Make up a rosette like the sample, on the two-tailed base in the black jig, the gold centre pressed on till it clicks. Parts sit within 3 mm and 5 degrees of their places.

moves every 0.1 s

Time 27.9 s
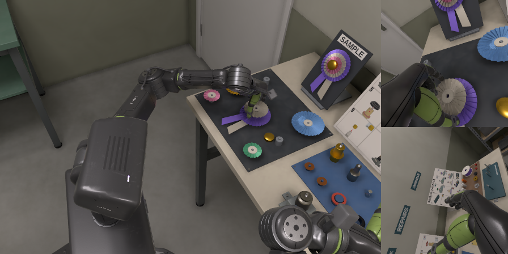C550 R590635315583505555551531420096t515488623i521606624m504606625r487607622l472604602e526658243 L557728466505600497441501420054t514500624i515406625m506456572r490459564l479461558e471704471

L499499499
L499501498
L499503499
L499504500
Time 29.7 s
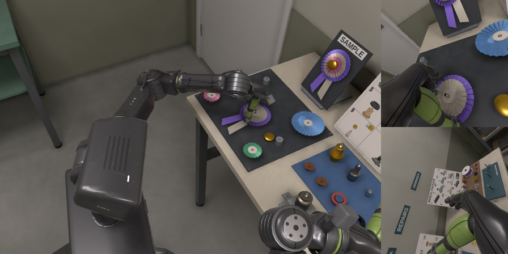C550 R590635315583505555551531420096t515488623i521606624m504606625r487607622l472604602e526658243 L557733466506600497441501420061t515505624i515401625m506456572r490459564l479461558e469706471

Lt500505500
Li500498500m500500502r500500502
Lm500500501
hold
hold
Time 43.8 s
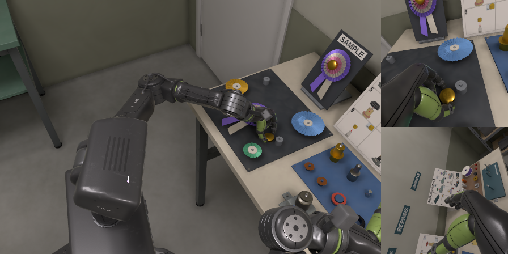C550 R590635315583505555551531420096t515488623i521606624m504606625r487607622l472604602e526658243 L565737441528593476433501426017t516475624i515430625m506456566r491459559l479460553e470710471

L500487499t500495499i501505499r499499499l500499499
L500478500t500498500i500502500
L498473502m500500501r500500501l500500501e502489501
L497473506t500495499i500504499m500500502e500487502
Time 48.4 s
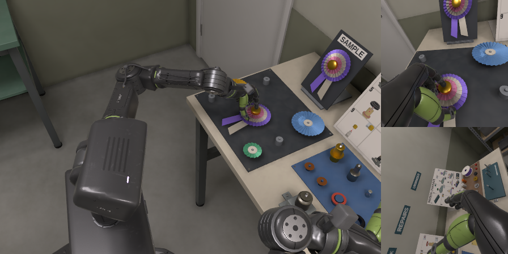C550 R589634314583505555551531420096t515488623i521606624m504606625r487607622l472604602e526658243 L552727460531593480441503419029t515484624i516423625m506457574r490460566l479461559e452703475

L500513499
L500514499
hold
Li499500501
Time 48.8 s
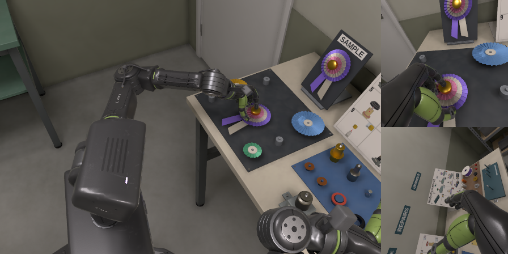C550 R589634314583505555551531420096t515488623i521606624m504606625r487607622l472604602e526658243 L552728460533593481441505419029t515484624i516423625m506457574r490460566l479461559e451703475

Li498500501
hold
L500508499
L500502500e503495500
L503497503i498501500e505495500
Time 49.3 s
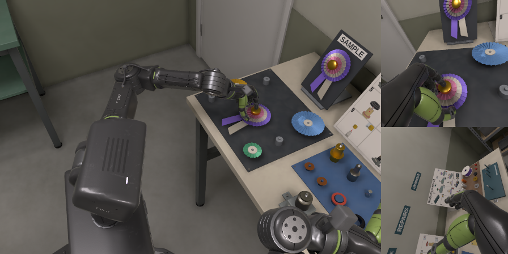C550 R589634314583505555551531420096t515488623i521606624m504606625r487607622l472604602e526658243 L552728460532593481441504420029t515484624i515422626m506457574r490460566l479461559e452702475

L506494507e505500500
L508494510
L509496512499500500500i501500500
L508500510
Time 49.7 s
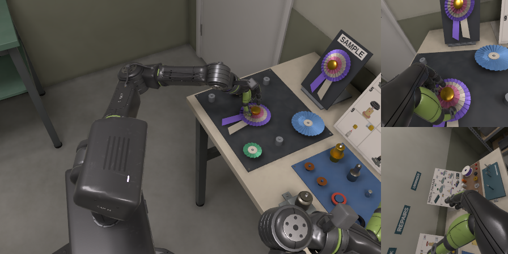C550 R590634315583505555551531420096t515488623i521606624m504606625r487607622l472604602e526658243 L555726465530593479441501420029t515484624i514423626m506457574r490460566l479461559e455702475

L505505506
L502508502
L500508500
L499506500
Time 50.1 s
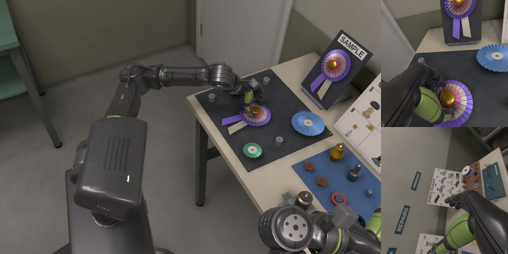C550 R590635315583505555551531420096t515488623i521606624m504606625r487607622l472604602e526658243 L557730466530593479441501420029t515484624i515423626m506457574r490460566l479461559e455703474

hold
hold
hold
Lt500489500i500506499
hold
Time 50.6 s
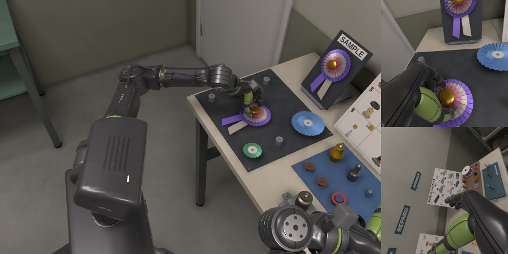C550 R590634315583505555551531420096t515488623i521606624m504606625r487607622l472604602e526658243 L556730466531593479441501419026t515482624i515424626m506457574r490460566l479461559e454704475

Lt500494500i500506500
Lt500497500i500504500
Lt500502500i500504500
Lt500498499i500503499
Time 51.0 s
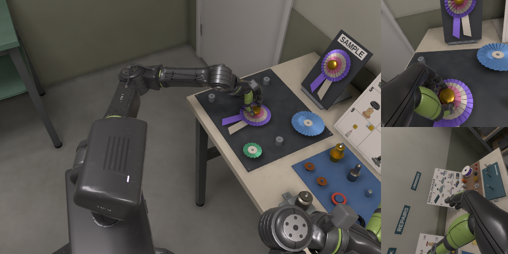C550 R590634315583505555551531420096t515488623i521606624m504606625r487607622l472604602e526658243 L556730466531593479441501419018t515476624i515429625m506457574r490460566l479461559e454704475

Lt500493499i501506499m500500498r500500498l500500498
Lt500488497i501509498m500500497r500500497
Lt501489498m500500497l501500497
Lt501489498i501510498m500500497r500500497
Lm500500497r500500497l501499497
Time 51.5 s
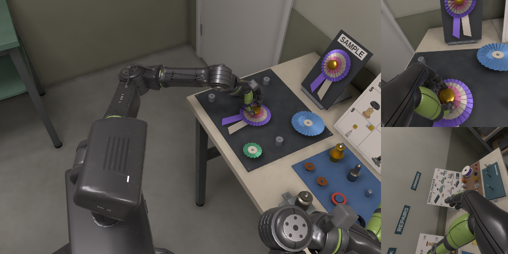C550 R590634315583505555551531420096t515488623i521606624m504606625r487607622l472604602e526658243 L556730466531593479441501419015t515474624i515430625m506457571r490460563l479461557e454704475

Lm500500497
Lm500500497r500500497l500500498
L500499499m500500497l500500498
L499497499
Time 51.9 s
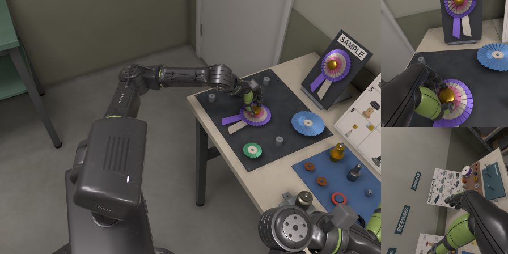C550 R589634315583505555551531420096t515488623i521606624m504606625r487607622l472604602e526658243 L556730466531593479441501419015t515473624i515430625m506457567r490460559l479460554e455704475

Lm500500497r500499498l500499498
Lt501489498i501511498r500499498
hold
Lt501490498i501510498m500499499r500499499l500499499
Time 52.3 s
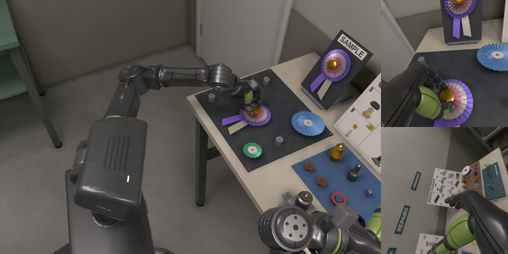C550 R590634315583505555551531420096t515488623i521606624m504606625r487607622l472604602e526658243 L556730466531593479441501419014t515473624i515430625m506457564r490459557l479459552e454703475

Lt501494498i501507499r500498499l500499500
Lt501496499i501505499m500499501r500499501l500500501
L500501499m500500502
Lt500495499m500500503r500500502l501501502
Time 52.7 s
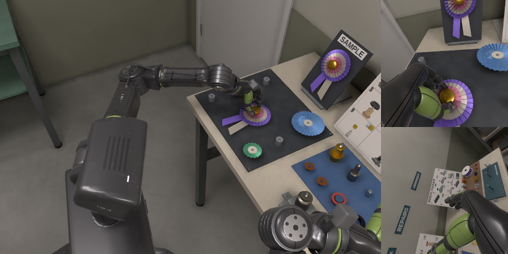C550 R590634315583505555551531420096t515488623i521606624m504606625r487607622l472604602e526658243 L556730466531593479441501419016t516474624i515430625m506456564r490458558l478459552e454703475

L500501500
hold
Lt500494499
L500500499t500492498i501506499
Lt500496499i500503499
Lt500501500i499500500
Lt500503500i500498500
Lt500505500i500496500
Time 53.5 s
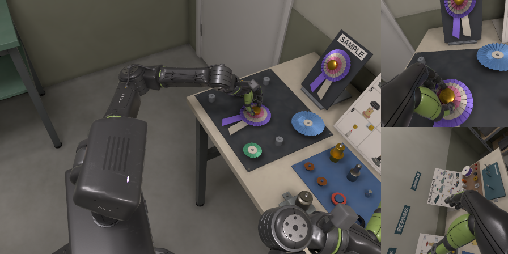C550 R589634315583505555551531420096t515488623i521606624m504606625r487607622l472604602e526658243 L556730466531593479441501419018t516475624i515429625m506456566r490458559l479460553e455704475

Lt500512500i501490500m500500502r500501502l500500502
Lt500522500i500478500m500501505r500502503l500501504
Lt500521500m500501505r500502504
Lm500501505r500502503l500501504
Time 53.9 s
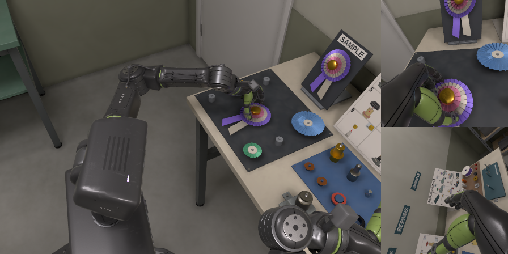C550 R590634315583505555551531420096t515488623i521606624m504606625r487607622l472604602e526658243 L556730466531593479441501419050t516497625i515407625m506457571r490460563l479461557e455704474

Lm500500503r500500502l500500502
Lm500500502r500500502l500500502
hold
Lt499500500m500500501r500500502
L499494500
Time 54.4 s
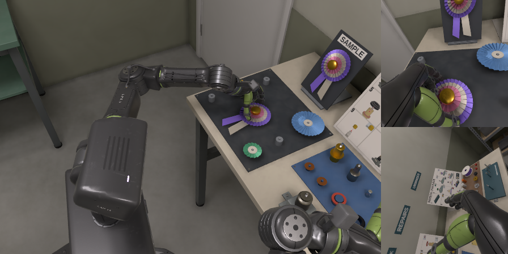C550 R590635315583505555551531420096t515488623i521606624m504606625r487607622l472604602e526658243 L556730466530593479441501419054t515501624i515406625m506457574r491460565l479461560e455704474

L499485500
L498478497
L495475494499500499500
L490473489498500497500
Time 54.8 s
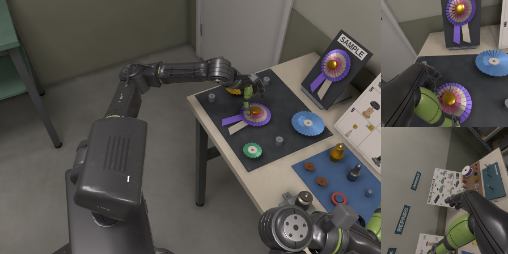C550 R590635315583505555551531420096t515488623i521606624m504606625r487607622l472604602e526658243 L555721465532592478441501419054t515501624i515406625m506457574r491460566l479461560e455702475

L484469483497500496500
L481468479496500495500
L481468479496500495500
L483472482497501496500
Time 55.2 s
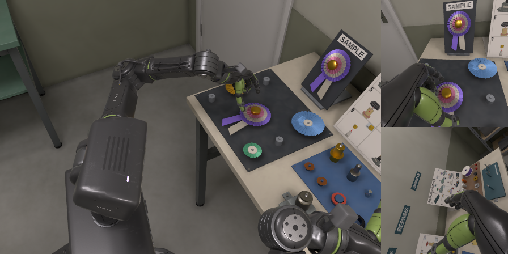C550 R589634315583505555551531420096t515488623i521606624m504606625r487607622l472604602e526658243 L547707456539588473441501419054t515501624i515406625m506457574r491460566l479461560e451699475

L488480486498501497500
L493488492498500498500
hold
L500498499
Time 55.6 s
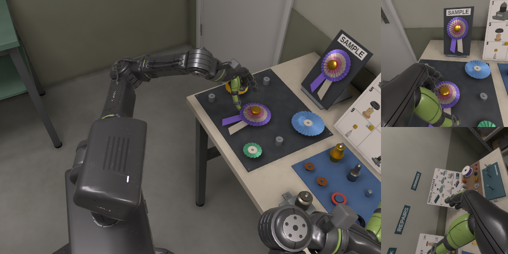C550 R589634315583505555551531420096t515488623i521606624m504606625r487607622l472604602e526658243 L545703453541587471441501419054t515501624i515406625m506457574r491460566l479461560e449697475

hold
hold
hold
hold
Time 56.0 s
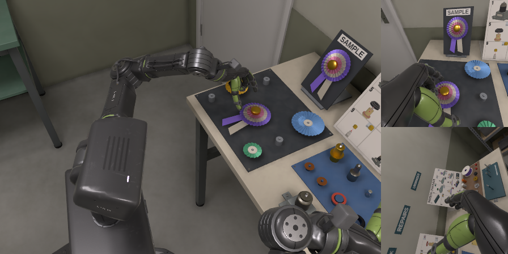C550 R589634315583505555551531420096t515488623i521606624m504606625r487607622l472604602e526658243 L545703453541587471441501419054t515501624i515406625m506457574r491460566l479461560e449697475

hold
hold
hold
hold
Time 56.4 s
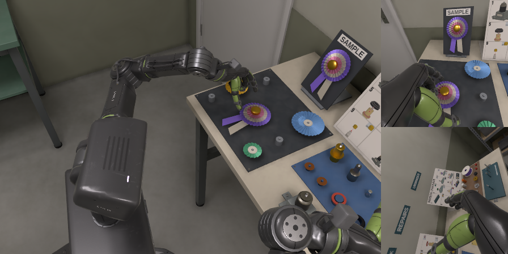C550 R589634315583505555551531420096t515488623i521606624m504606625r487607622l472604602e526658243 L545703453541587471441501419054t515501624i515406625m506457574r491460566l479461560e449697475

done
